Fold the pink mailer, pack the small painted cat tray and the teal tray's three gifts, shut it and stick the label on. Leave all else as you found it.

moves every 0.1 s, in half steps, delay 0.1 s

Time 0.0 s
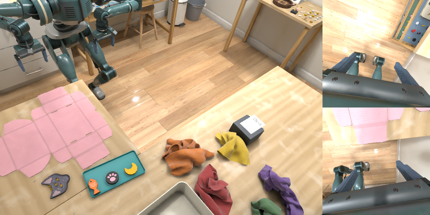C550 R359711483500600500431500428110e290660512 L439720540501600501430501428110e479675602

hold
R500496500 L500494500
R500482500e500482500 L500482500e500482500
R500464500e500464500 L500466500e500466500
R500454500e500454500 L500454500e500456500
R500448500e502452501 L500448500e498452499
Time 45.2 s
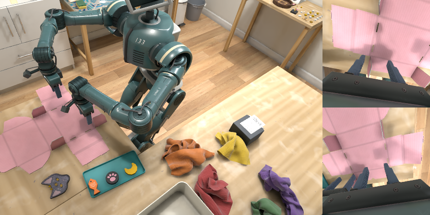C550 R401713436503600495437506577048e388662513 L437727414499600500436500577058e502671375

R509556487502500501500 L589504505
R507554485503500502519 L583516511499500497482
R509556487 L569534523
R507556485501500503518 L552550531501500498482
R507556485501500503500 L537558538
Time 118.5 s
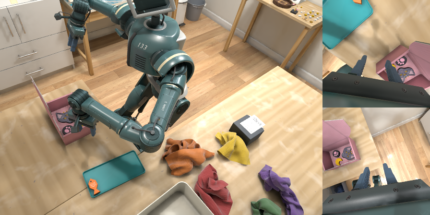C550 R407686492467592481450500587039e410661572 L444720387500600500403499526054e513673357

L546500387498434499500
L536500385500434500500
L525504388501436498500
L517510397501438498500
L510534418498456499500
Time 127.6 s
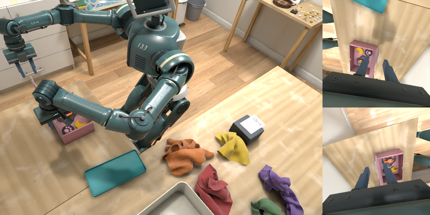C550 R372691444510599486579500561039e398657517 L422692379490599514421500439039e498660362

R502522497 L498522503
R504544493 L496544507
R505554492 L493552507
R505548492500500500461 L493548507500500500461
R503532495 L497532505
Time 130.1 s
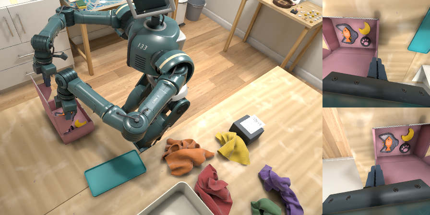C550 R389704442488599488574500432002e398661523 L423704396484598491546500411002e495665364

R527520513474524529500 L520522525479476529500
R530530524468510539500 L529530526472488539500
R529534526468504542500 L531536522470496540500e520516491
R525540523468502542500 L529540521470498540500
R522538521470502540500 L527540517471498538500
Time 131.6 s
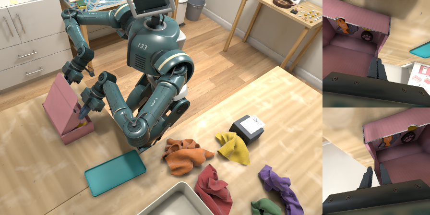C550 R401715447444572458559498419026e398672538 L432715405445572457563502423002e497673363

hold
R501496503503500499500
R510476521506496499500
R513456542511488498510
R484460559527474496500
R457468560542458494517
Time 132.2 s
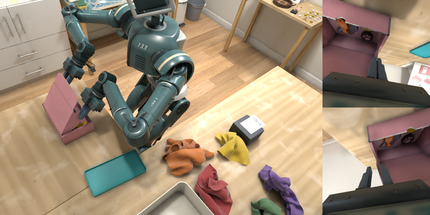C550 R402710452447574459562501421026e399669542 L432715405445572457563502423002e497673363

R461462534545448489500
R480452506543442485507
R491444492541440484500
R493440488541440484508
R494442487541440484500
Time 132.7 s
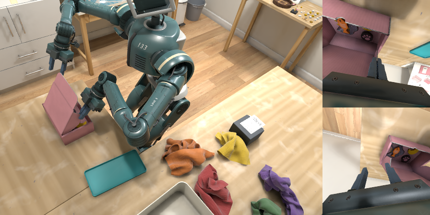C550 R395698459473592472592516464050e400656549 L432715405445572457563502423002e497673363

R499448480541440484509
R508458450532440487500
R518468421520440491509
R524480399513442494500
R529492392510448495504
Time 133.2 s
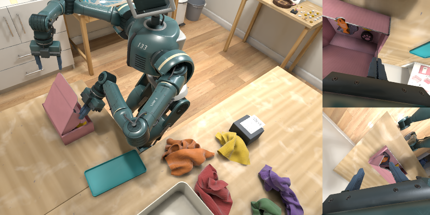C550 R396685448496600495597506524076e399647524 L432715406445572457563502423002e497673363

R531508404507456497500
R532522421503464499500 L500500500502500501511
R529534440500476500500
R526540460500484500500 L500500500500500500524
R516526479
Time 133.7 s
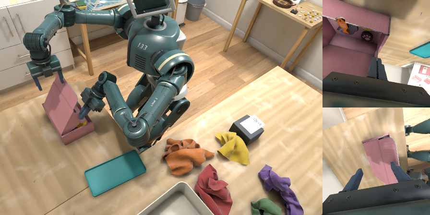C550 R404688424500600501580500559080e406647498 L432715405445572457563502423002e497673363

R504508493 L499500502502500501500
L499500502
hold
R500502500
R503506502 L503496499
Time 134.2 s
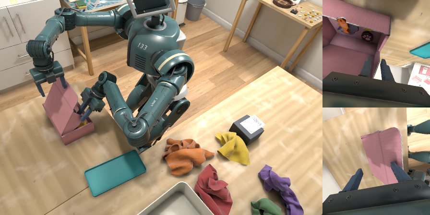C550 R406691421500600501578500562080e407649495 L432716406445572457563502423026e497673363

R520524517e489504521 L522478507499504497500
R537544531 L541458510499508490509
R543554537 L555462481497520475500
R540560533 L552480448499530461518
R535566530499500502500 L506500435518518464500
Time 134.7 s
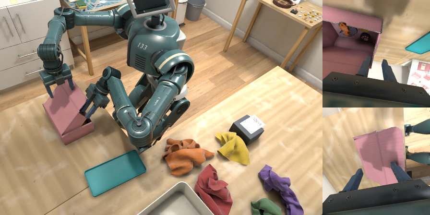C550 R412697426500600500578500562080e404651501 L438710406447575460559498419033e503668360

R530570527498498503500 L454512439539502473516
R524570522497498505500 L433516442547494478500
R518572516494500506508 L430516443546490480517e489504502
R512576510 L430516446546490480500
R504574505499500502500 L430516450545492482516
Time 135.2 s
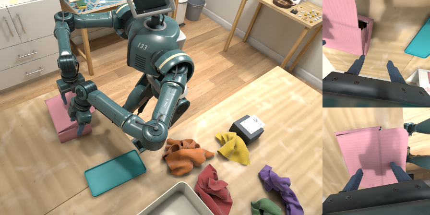C550 R421717433496600497578505562080e401660507 L430711388471595492553509416068e511666357

R499552502497500505500 L432520468539492484500
R497526498495500508500 L435522489529494488516
R497508498496500507500 L440526516514498493500
L442530534504500498517
R498506499 L445532545
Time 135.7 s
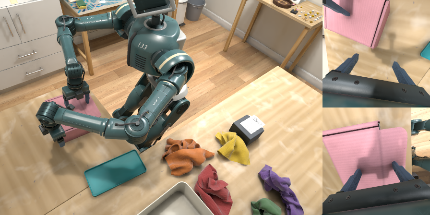C550 R422728434493600494578509562088e401666507 L413716382483596520560526424097e495669364

L448530547
L469518530
L489506510
hold
hold
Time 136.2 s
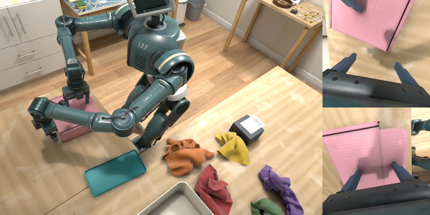C550 R422728434492600494578509562088e401666507 L402722391484597521560526424110e485672372

R503506502498512503500 L491524521500504500500
R507506507498522503500 L482548543500510500500
R507506504497516501500 L476556551500512500500
R503506499496506502500 L479550548500512500500
R499510497492502512500 L492540538500508500500
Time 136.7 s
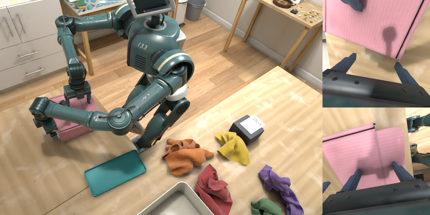C550 R423729435491599495584511554088e401666508 L398730399485596522555526421110e480676376

R494514494487500520500 L504526524500504500500
R489516491487500520500 L505512510
R488514490489500514508
R504504500499502497500
R525496513512502482518
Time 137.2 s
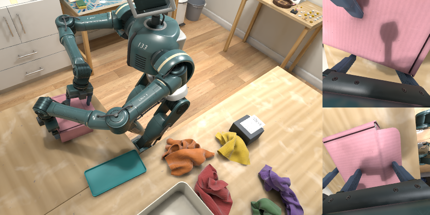C550 R422730434479597487581525552089e400666508 L398736405486597522552526419110e479679379

R535496523512500482500 L501500498500500500500
R537496524506500490500
R525502516496500507500
R510510506487500520500
R497512498485500524500
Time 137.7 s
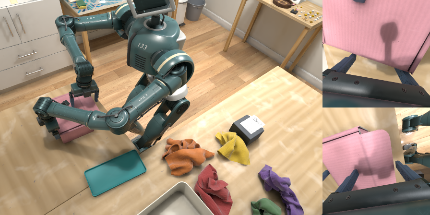C550 R429730439487599492583515553107e400666509 L398737405486597522552526418110e479679378

R488510490487500520500
R483504486490500515500
R480498487494500510500
R479490489495500508500
R478478486496500507495
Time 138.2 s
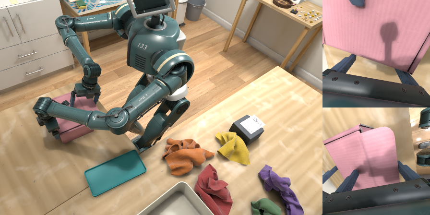C550 R426731437471594482579535550107e400666508 L398737405486597522552526418110e479679379

R476468485496502507500
R473464483495502508485
R472466484495502508500
R474476485496502507490
R475488487496500507490 L503500507
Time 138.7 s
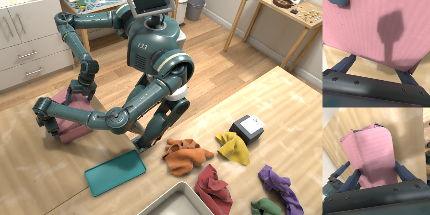C550 R421723434464591477576542549093e400662508 L398736404485597521552526419110e479679379

R477500488497500505490
R477512488503500495500
R475522487511502483500
R480530490517502473500
R491534496522502466500
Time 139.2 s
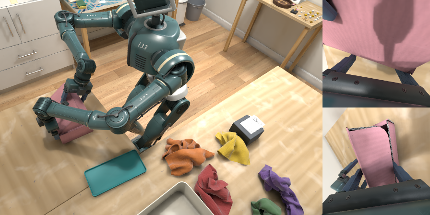C550 R416720430462589476575545548083e400660508 L398736404485597521553526419110e479679379

R498536503525500461500
R505540508527502458510 L503496502501502498488
R513544513528502456500 L504468479
R514538511524502459500 L509440453501502498474
R521532516522500462490 L512436444
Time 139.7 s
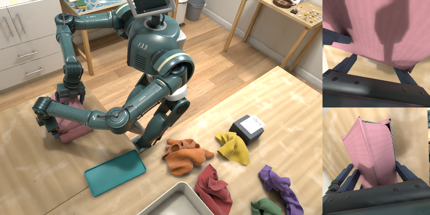C550 R414724429481598489582522552098e401663506 L398734403486597521552526419101e479677378

R517526514522500466500 L518450450501502498478
R511518509522502466500 L520454454
R511524509523500465500 L521456456
R507526507517500473500 L511476472500500500500
R507526507
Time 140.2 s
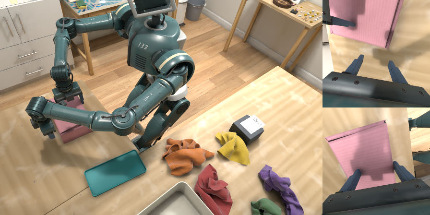C550 R416726430505600503584494554092e402666503 L403718389486597522552526418070e485670371

R507510507505500492509
R507490507501500498500
R507470504497500505500 L500500500
R502458501491502513500e495466508
R502472501
